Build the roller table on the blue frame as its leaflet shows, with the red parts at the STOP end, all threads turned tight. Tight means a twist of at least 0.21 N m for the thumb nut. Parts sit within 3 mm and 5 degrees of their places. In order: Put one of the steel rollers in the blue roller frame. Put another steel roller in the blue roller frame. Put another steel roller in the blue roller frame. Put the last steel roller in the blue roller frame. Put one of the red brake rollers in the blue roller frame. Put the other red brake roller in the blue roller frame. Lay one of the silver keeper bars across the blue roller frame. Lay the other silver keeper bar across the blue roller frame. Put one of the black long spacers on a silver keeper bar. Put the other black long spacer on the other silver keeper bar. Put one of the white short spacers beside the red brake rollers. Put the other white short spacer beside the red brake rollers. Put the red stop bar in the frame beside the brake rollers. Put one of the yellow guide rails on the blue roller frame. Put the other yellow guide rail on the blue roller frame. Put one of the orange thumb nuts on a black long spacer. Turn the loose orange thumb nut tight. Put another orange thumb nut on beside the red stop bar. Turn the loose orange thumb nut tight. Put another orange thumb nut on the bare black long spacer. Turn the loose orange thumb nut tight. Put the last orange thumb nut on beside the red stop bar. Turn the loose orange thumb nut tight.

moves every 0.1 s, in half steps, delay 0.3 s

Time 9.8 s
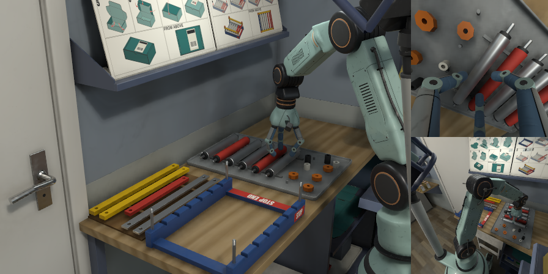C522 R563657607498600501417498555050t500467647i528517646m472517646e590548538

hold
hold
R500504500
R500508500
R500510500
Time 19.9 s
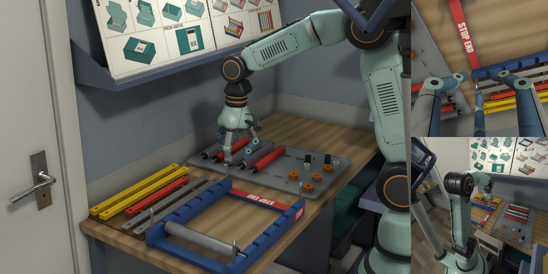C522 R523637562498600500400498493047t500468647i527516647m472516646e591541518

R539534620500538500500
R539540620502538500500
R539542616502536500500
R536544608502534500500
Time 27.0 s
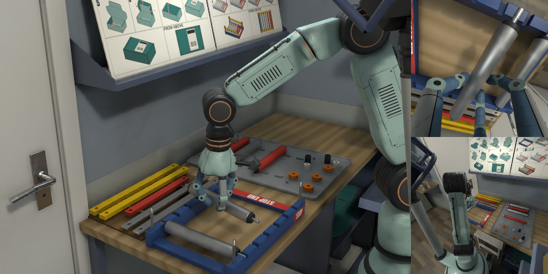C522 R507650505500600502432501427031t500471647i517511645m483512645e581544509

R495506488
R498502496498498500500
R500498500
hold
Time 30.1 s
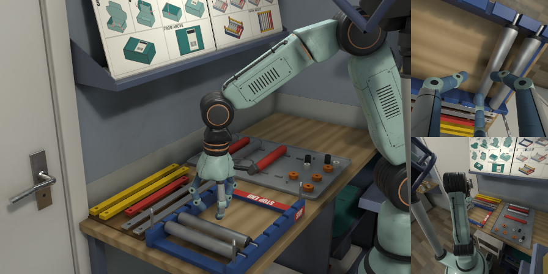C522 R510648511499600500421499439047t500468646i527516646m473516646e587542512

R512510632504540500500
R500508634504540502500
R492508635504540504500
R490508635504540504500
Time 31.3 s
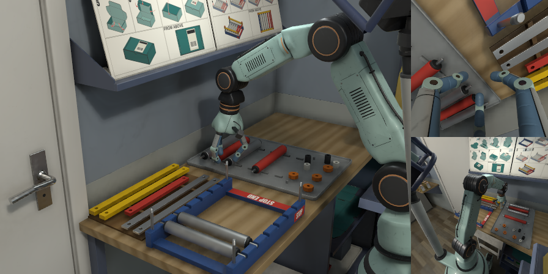C522 R518653596491599506404489525048t500468646i527516646m472516647e578553537

R541510586494528494500
R530512566493522490500
R519510545493516490500
R512508525496510492500
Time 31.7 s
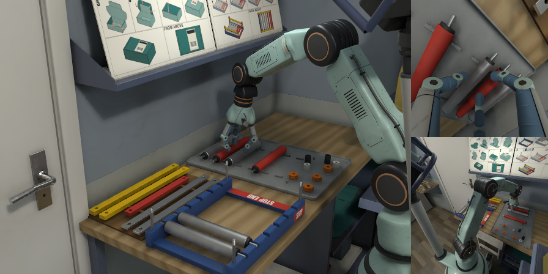C522 R528655620489599506414487549048t500468646i527516646m472516647e578560550

R505504510
hold
R500500500
hold
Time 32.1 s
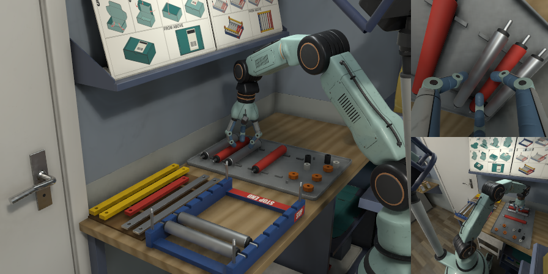C522 R532657628496600502419495558048t500468646i527516646m472516647e577565557

hold
R500508500502500502500
R502518500504502504500
R502526500504502506500
R498530502504500506500
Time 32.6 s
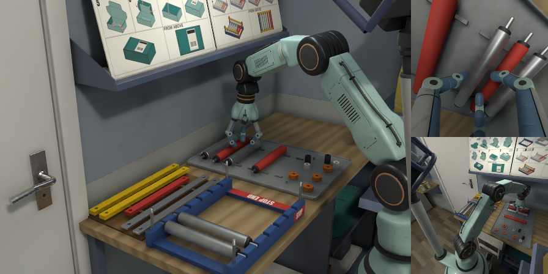C522 R532658629496600503419495558048t500468646i527516646m472516647e577565556

R498526502502500506500
R498518500502500504500
R500508500
hold
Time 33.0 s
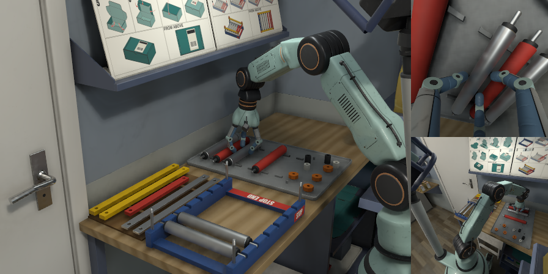C522 R532663629492600506419490558048t500468646i527516646m472516647e577565556

hold
Rt500504500i496498500m505497499
hold
Rt500504500i496498500m505497500
Rt500499500i496498500m504498500
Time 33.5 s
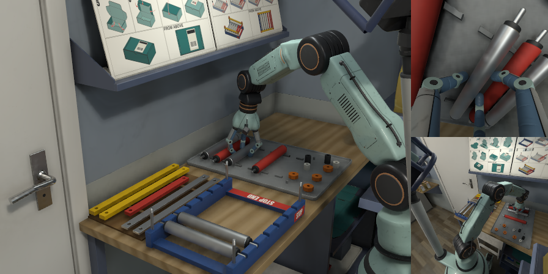C522 R532665629491599506419489558048t500468646i527515646m472516647e577565556

Ri501500500m504497500
Rt500504499i496497498m504497498
Rt500509497i492495496m507495496
Rt500512497i488493495m510493495
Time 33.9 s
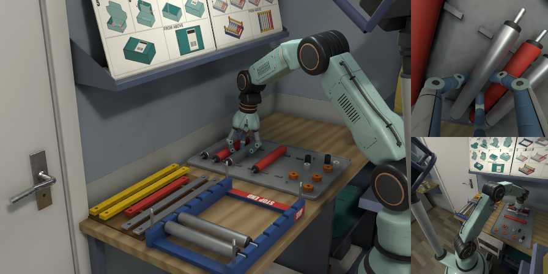C522 R532665629491599506419489558040t500469647i523514647m478514647e577565556

hold
R500500500t500511497i494494498
Rt500512496i497494499m504494498
Ri498493499m503493498
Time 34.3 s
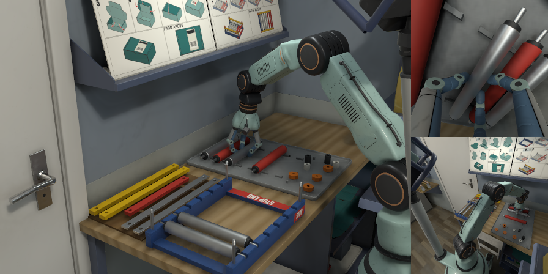C522 R532665629491599506419489558032t500471646i517512644m482512645e577565556

Rt500511496
R500498500
R500488500i499492498m502492498
R500474500
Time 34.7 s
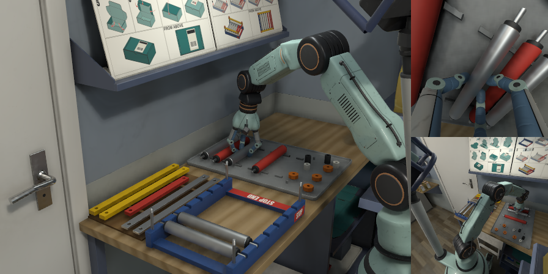C522 R532665629491599506419489558030t500471647i516512645m484512644e577565557

R500462494502496500500
R499458484502492500500
R498464462502482500500
R494470438504472500500i500492498m501492498
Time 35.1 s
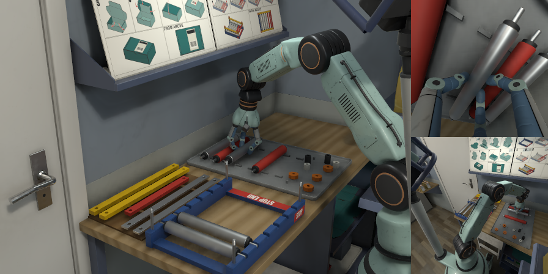C522 R532662629490599507419488558030t500471647i516511645m484512644e577564556

R489468411504464498500
R484460391504460496500
R479454383502460494500m500492499
R477452379500458494500
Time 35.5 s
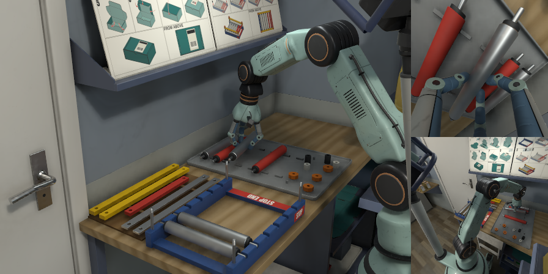C522 R531653615489599508409487540030t500470647i516511645m484511644e581554544

R475452381500458492500
R473454381500458492500t500513495i501493499m499492498
R471458379500458492500
R471466378500456492500
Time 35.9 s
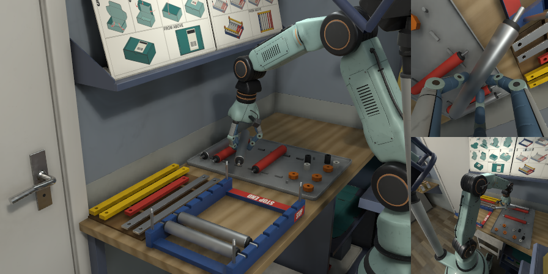C522 R526643590491599507401491510030t500470647i516511644m483511645e586545528

R473480373498456494500
R473496375498456494500t500512496i494496497m506496497
R475510373498456494500
R477522373498456494500
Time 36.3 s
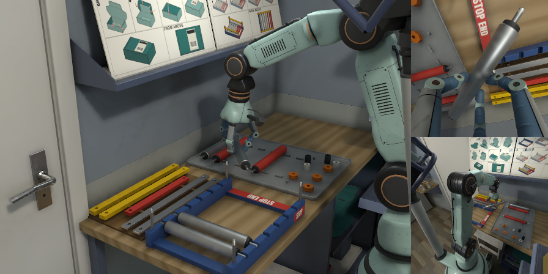C522 R521637566494600506402496481030t500470647i517511645m483511644e591542519

R477532375498456496500i496494497m504494497
R477542379496456496500
R479548387496460496500
R482548399496464496500
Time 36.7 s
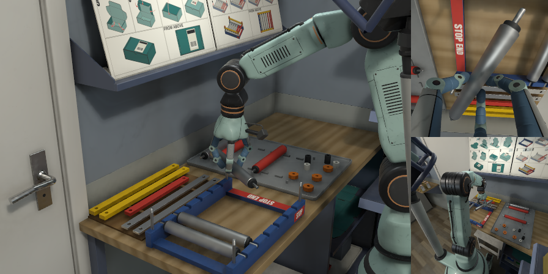C522 R516641536497600504415500447029t500471647i515512644m485512644e593540513

R485540419496468496500
R488534437496474496500i498493498m502493498
R492524458496482498500
R494514474496490500500
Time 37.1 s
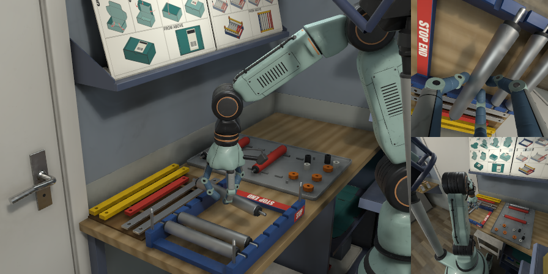C522 R512651514500600501434501425029t500471647i515512644m485512644e587542511

R497504488498496500500
hold
hold
hold
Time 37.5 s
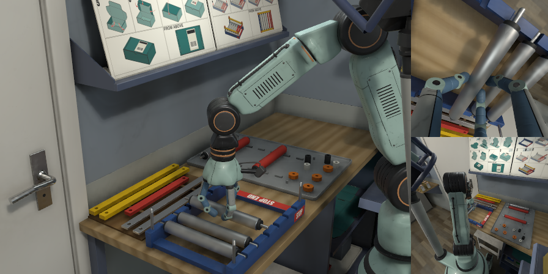C522 R511654507500600500441500420029t500471647i515512644m485512644e584543511

hold
R500506500
R500514500i499493498m501492498
R500518500
R500520500
R500516500
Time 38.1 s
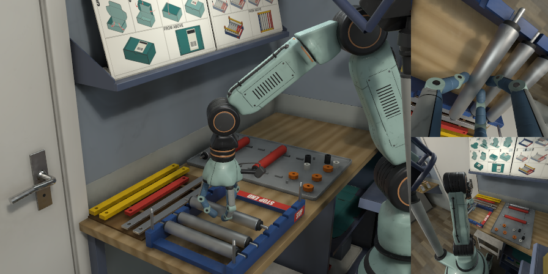C522 R511655507500600499441500420029t500471647i515512644m485512644e583543511

R500512500t500509497i499496499m502495499
R500506500t500503499i500498500m500498500
Rt500499500i501500500m499500500
R500500500t500497500i503501500m497501500
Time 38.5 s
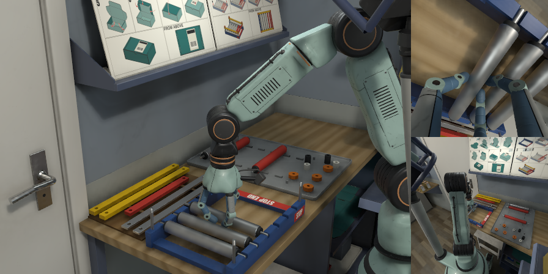C522 R511659507501600499441500420029t500471647i515511644m485511644e581544511

hold
hold
hold
Rt500502500
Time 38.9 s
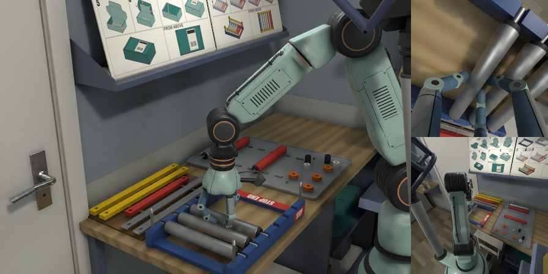C522 R511660507501600499441500420034t500468647i517513644m483513644e580544511

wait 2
R500492500t500498500i503502500m497501500
R500482502
R498468506500502500500
R495458518500508502500t500501500i504501501m496501501
R489454547502518506500i505501502m495501502
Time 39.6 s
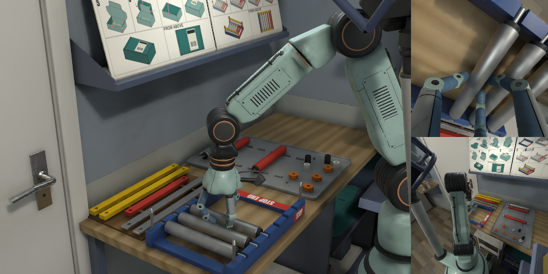C522 R511659507501600500441500420035t500469647i518513644m482513644e581544511

R484456575504528506500i506501502m494501502
R482460599504532506500
R481466615502532506500m497501501
R483472621502532508500i502500501
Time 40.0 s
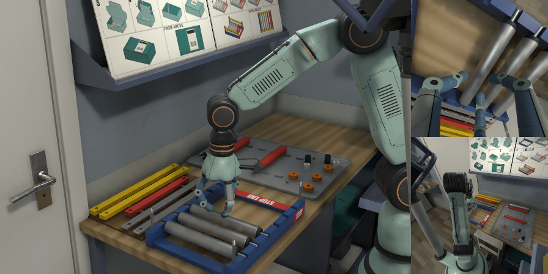C522 R509650514498600501433499426042t500468647i523515645m477515645e586542512

R485478623504532508500
R487478625507532510500
R489480627507532510500
R493482625505534514500
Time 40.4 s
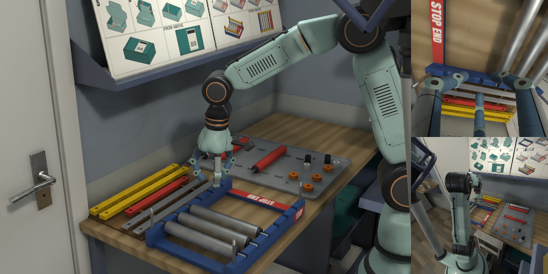C522 R505643539493600503417496444046t500468647i527516646m473516646e585543516

R497486624505536516500
R503492626507538520500
R507496626507538524500
R513504623508538526500
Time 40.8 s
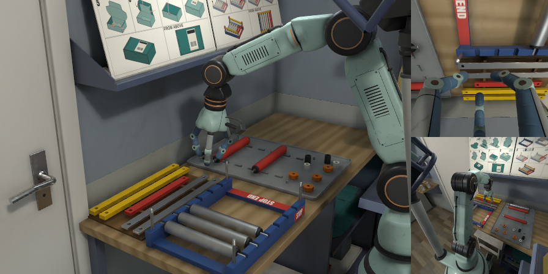C522 R503638567486599508406490466047t500468647i528516647m473516647e582546523

R517514623508538528500
R521526621506538528500
R521532619502536528500
R519540619499534524500
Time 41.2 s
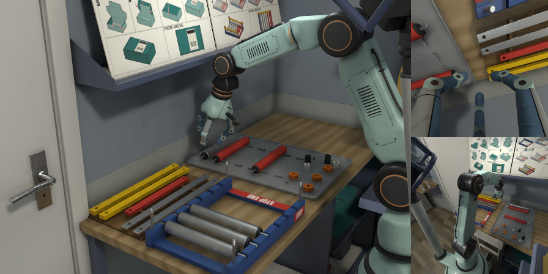C522 R504638595473595518404474493047t500468647i528516647m473516647e582548530

R519548615495534518500
R516552605489534511500
R513548593482534503500
R510542576478532495500
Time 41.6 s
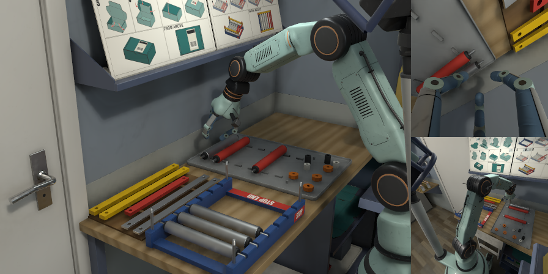C522 R508644618463589525410458516047t500468647i528516647m473516647e580552539

R509534554477528487500
R506522532481522487500
R503512516487514491500
R502504504494508494500
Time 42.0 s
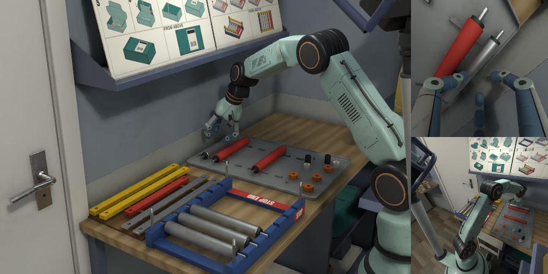C522 R511655640469593521419462546047t500468647i528516647m473516647e574569559

hold
hold
R500500500
hold
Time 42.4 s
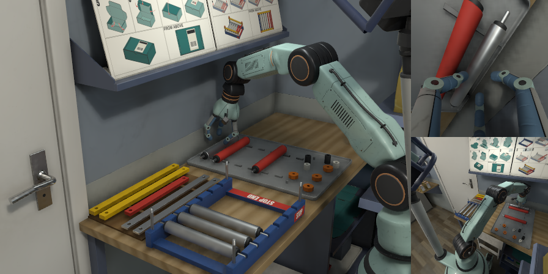C522 R512658643477596516422472556047t500468647i528516647m473516647e572574562

hold
R498502500498498498500
R496506502494498492500
R496510502491500486500
R498514502493500488500
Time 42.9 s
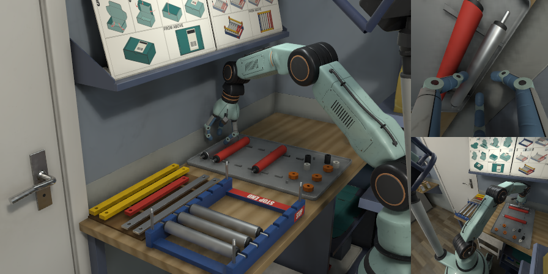C522 R512658643477596515422473556047t500468647i528516647m473516647e572574562

R498512500493500490500
R500510500494500492500
R500512502496500492500
R498512502496500492500
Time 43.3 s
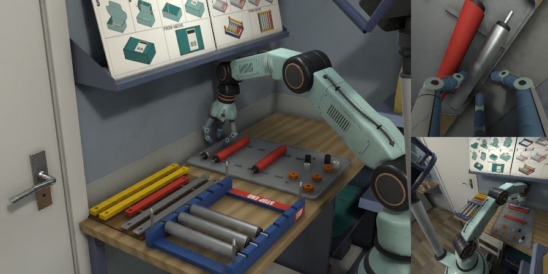C522 R512660643485598510420482557047t500468647i528516647m473516647e569581566

R498512500494500492500
R498512500494500492500
R498512502496500492500
R498512500496500492500
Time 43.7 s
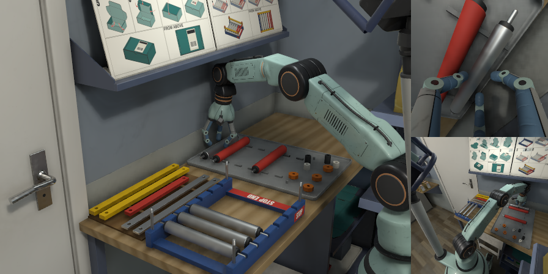C522 R512663643491599505419490557047t500468647i528516647m473516647e567587569

R500512500496500492500
hold
R500502500498500498500
Ri500501500
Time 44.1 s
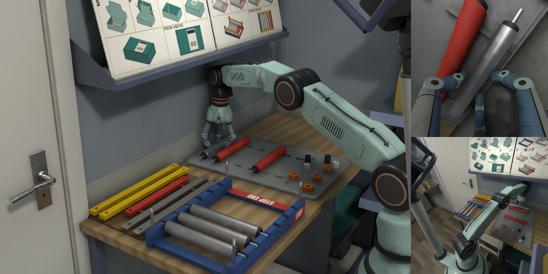C522 R512665643497600502418496558047t500468647i528516647m473516647e565595572

Rt500506500i495498500m504498500
hold
Rt500506500m504497500
Rt500499499i500499500m504497500
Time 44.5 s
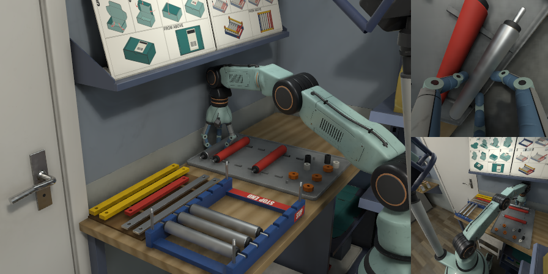C522 R512665643498600501418497558046t500469647i527515647m473515647e564597572

Rt500504499i497497499m503498499
Rt500508497i493495497m507495497
Rt500513496i488492495m510493495
Rt500513495m510492495
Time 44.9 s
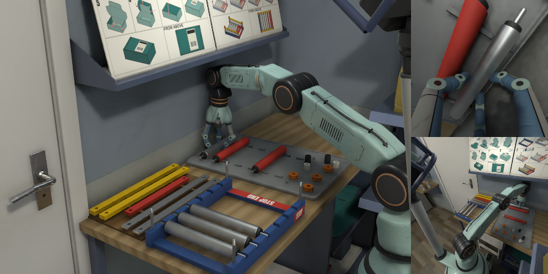C522 R512665643498600501418497558040t500471647i524515647m477514647e564596572

Ri492492496m508492496
Ri495492497m504492497
Rt500512496i496492497m503492498
Ri497491498
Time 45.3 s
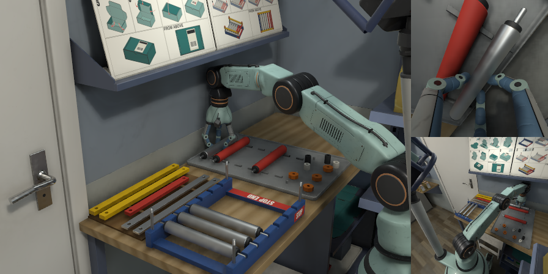C522 R512665643498600501418497558032t500473647i517513645m482513645e564596572

hold
R500496500502500502500m503491498
R500492500504500508500
R502482498509500514500
R504472498513500519500t500513495i498491497m502491497
R504468496515498523500
R502468494517496525500i499490497m501491498
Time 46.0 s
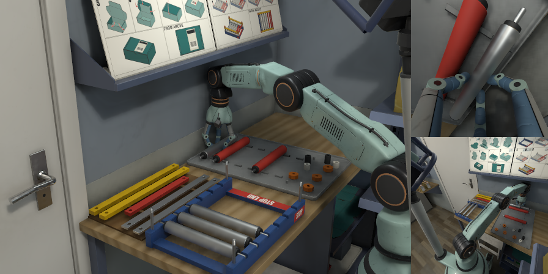C522 R511665643495600503418494558032t500472647i518513645m482513645e565593571

R501470486519490525500
R498472470521482523500
R501468446519474517500
R503460422517468509500
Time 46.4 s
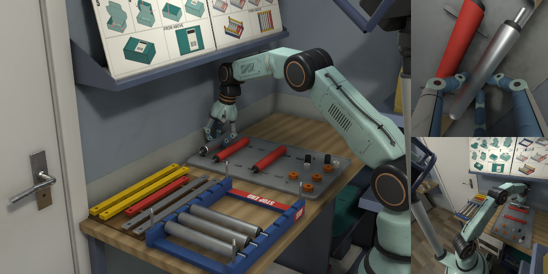C522 R511658642476596516421471554032t500471647i518512645m482512645e573572561

R506452403510466499500i500492498m500492498
R506448389503466490500
R505448387499466482500
R501446386497464478500
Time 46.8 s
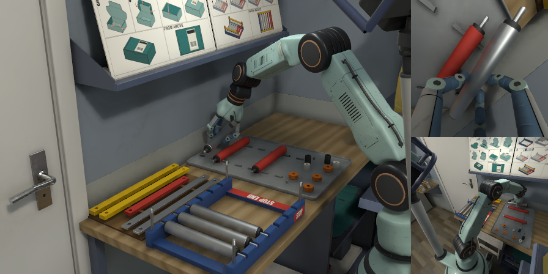C522 R511651629462590522416457532032t500471647i518511645m482511645e579557546

R501448384495462476500
R499456384495462476500
R499466380497460476500
R501478378499458478500
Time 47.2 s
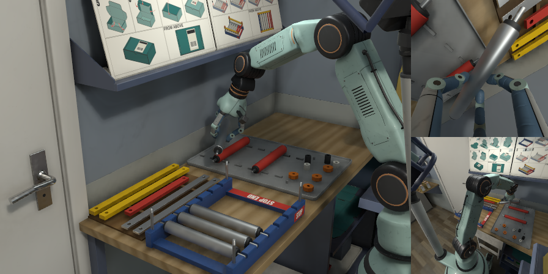C522 R512641607467593514407465511032t500471647i518511645m482511645e583549535

R503492374499458482500
R505508376501460484500
R507520377503460486500
R507530377503460486500
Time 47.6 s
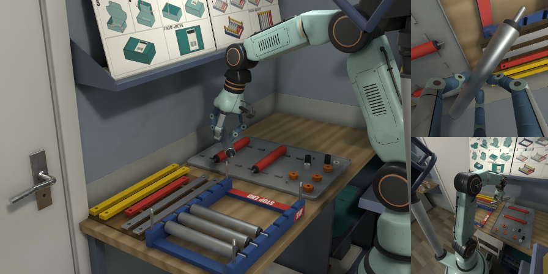C522 R513634581480598505403481482032t500471647i518511645m482511645e588543523

R509538379501460486500t500515495i499492499
R509544381499460488500
R508546389497462490500
R508546399497464490500
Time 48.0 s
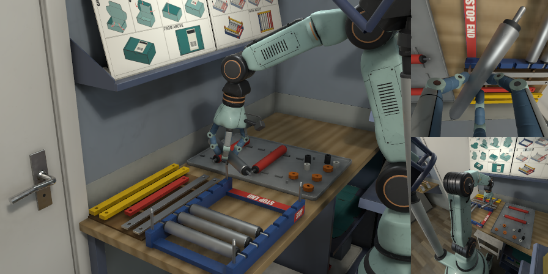C522 R515638554488599503412491454032t500471647i518511645m482511645e593540515

R505544414497468490500
R504536432498474492500
R503526454498482494500
R504516472498488498500
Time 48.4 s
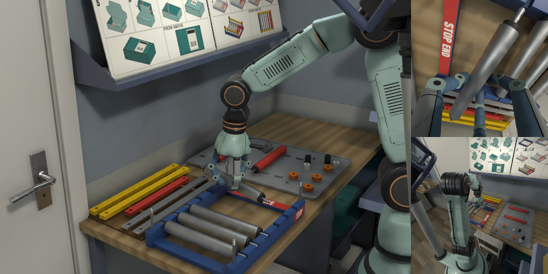C522 R518649527497600501431499428032t500471647i518511645m482512645e592540513

R501508484498492500500
hold
R500500498
hold
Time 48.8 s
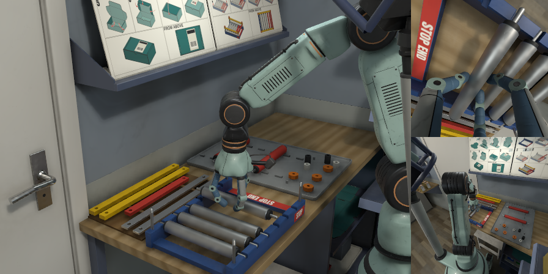C522 R519654518500600500440500420032t500471647i518511645m482512645e590541512

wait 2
R500506500500500498500
R500514500498500496500
R500518500
R500518500
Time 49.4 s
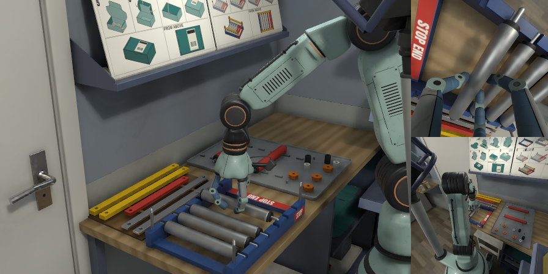C522 R519655517500600499441500419032t500471647i518511645m482511645e589541512

R500516498
R500514498t500512496i498495499m501496500
R500508500t500504499i500498500m500498500
Rt500499500i501500500m499500500
